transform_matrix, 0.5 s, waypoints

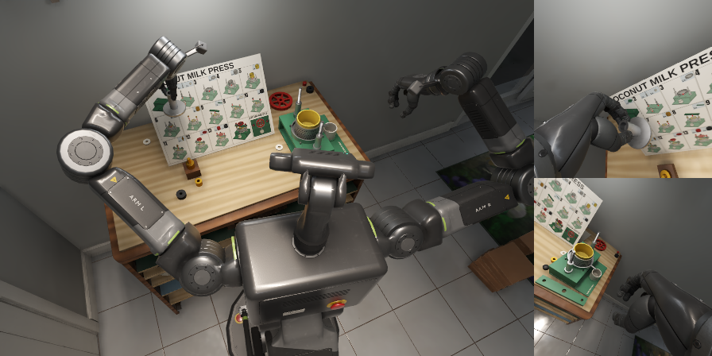R 366 -370 320, 0 0 -100, 98 18 0, 28, tips 15 25 124, 24 68 125, 7 68 125, -10 40 66, -22 40 59. L 570 274 298, 0 0 -100, -89 -46 0, 15, tips 15 -32 125, 24 -61 126, 6 -62 125, -10 -42 56, -22 -42 51. Base. Camera -229 139 977, 54 -12 -83, -19 -98 1
right matrix: -0.176 0.984 -0.004 0.366 0.984 0.176 0.002 -0.370 0.002 -0.003 -1.000 0.320; gripper: 0.028; thumb: 0.015 0.025 0.124; index: 0.024 0.068 0.125; middle: 0.007 0.068 0.125; ring: -0.010 0.040 0.066; little: -0.022 0.040 0.059
left matrix: 0.456 -0.890 -0.002 0.570 -0.890 -0.456 0.005 0.274 -0.005 0.000 -1.000 0.298; gripper: 0.015; thumb: 0.015 -0.032 0.125; index: 0.024 -0.061 0.126; middle: 0.006 -0.062 0.125; ring: -0.010 -0.042 0.056; little: -0.022 -0.042 0.051
base: 0.000 0.000 0.000

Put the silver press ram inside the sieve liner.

right matrix: -0.177 0.984 -0.003 0.366 0.984 0.177 0.001 -0.371 0.001 -0.003 -1.000 0.320; thumb: 0.014 0.025 0.124; little: -0.021 0.040 0.059
left matrix: 0.177 -0.984 0.000 0.552 -0.984 -0.177 0.003 0.070 -0.003 0.000 -1.000 0.300; gripper: 0.000; thumb: 0.017 -0.048 0.119; index: 0.022 -0.050 0.122; middle: 0.006 -0.055 0.122; ring: -0.011 -0.042 0.056; little: -0.021 -0.041 0.051
